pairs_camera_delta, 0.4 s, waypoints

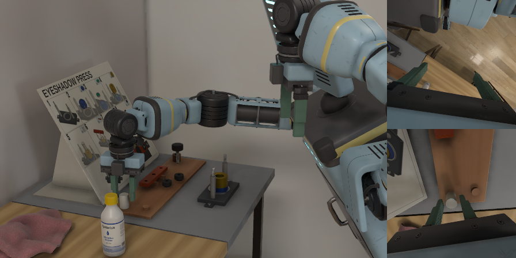R -192 184 1513, 0 95 31, 97 7 -21, 39. L 193 -16 1076, 0 95 31, 4 31 -95, 110. Base. Camera 693, -1 -95 -31

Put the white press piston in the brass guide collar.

R: position x=+0 y=-1 z=+0 rotation rx=+0.0 ry=+0.0 rz=-0.3 grip=-18 | L: position x=+0 y=+0 z=+0 | base forward=+0 left=+0 turn_left=+0.0
